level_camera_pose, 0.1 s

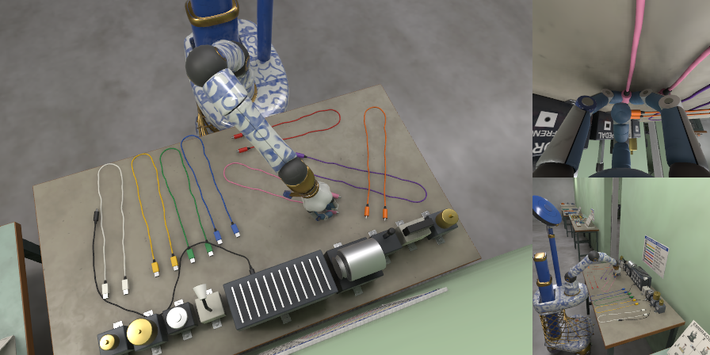R 219 1074 354, 53 84 -16, 64 -27 72, 13, tips 0 -5 144, 11 15 142, 18 -10 95. Base. Camera 1086, 2 92 40, 100 -2 0
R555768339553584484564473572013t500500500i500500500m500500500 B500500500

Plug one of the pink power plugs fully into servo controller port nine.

R555769339552584485564473572000t500510495i487482491
